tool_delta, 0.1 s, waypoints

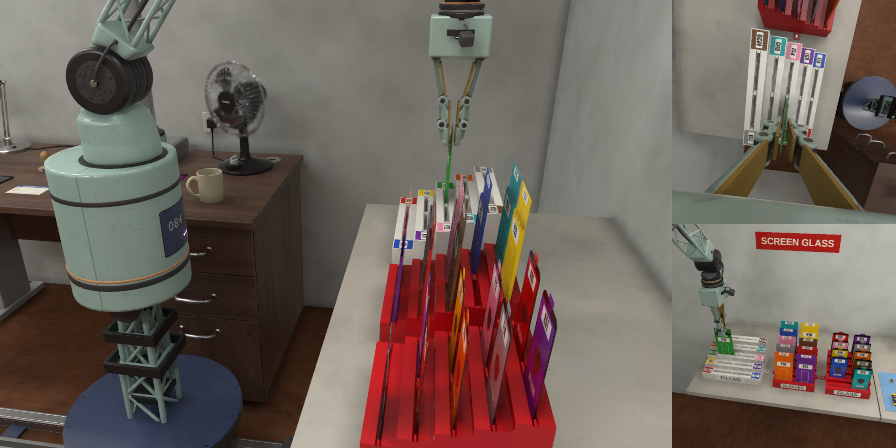R 248 304 1166, 1 100 0, -99 1 17, 10. Base. Camera 535, 0 40 91, 100 0 0

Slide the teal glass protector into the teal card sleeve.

R500500489500500500501 B500500500
